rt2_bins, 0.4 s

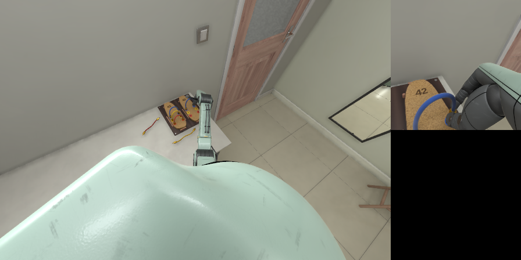R 575 511 894, -12 37 -92, 90 44 6, 1, tips 20 41 148, 22 69 149, 8 55 76, -14 52 67. Base. Head 43 60. Camera 79 45 1653, 37 34 -87, 68 -74 0

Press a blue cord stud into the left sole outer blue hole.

0 128 127 121 122 130 128 255 129 134 125 129 122 126 128 128 128 128 128 128 128 128 128 128 128
